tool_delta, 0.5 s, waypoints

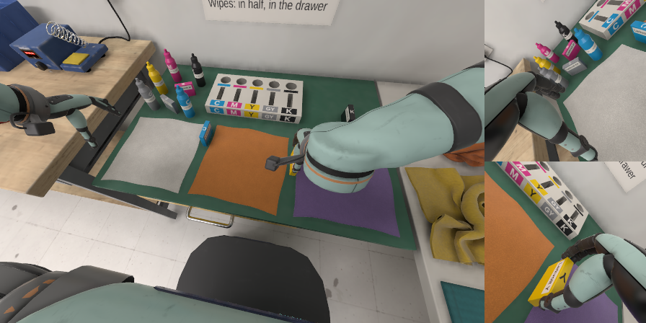R 119 354 197, -1 100 0, 21 0 98, 60, tips 13 3 105, 18 76 105, 4 76 105. L -350 299 257, 0 100 0, -17 0 -99, 81, tips 13 10 103, 18 -89 104, 3 -90 105. Base. Head 10 48. Camera 1240, -4 89 46, 100 4 0

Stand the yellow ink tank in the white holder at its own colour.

R543570472500500500485t500513500i500492500m500495500 L500499500
